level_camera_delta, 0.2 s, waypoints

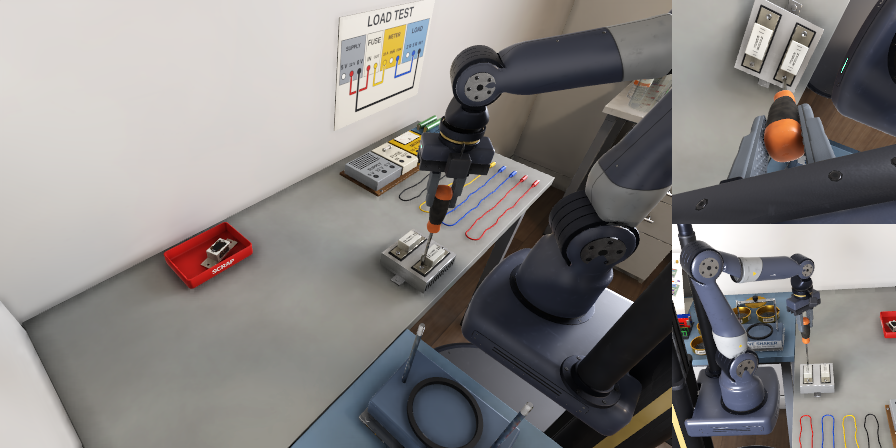R 210 412 555, 0 100 3, 100 0 -6, 29. Base. Camera 637, 3 65 76, 100 -5 0

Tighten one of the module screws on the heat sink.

R500500500501393500472 B500500500
